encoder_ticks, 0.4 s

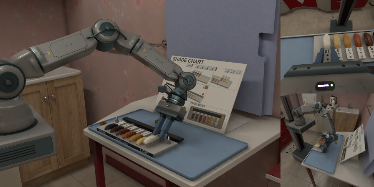R joints -4 69 -34 70 13 84 -37, 530 -179 57, -65 -9 -75, -16 99 2, 23. Torso joints 542. Base. Camera -50 -1037 510, 49 83 -27, 85 -52 -5
2003,2838,1657,2848,2199,3007,1631,23,542,0,0,2048

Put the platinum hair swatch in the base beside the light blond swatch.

2003,2846,1661,2854,2198,2991,1628,13,542,0,0,2048
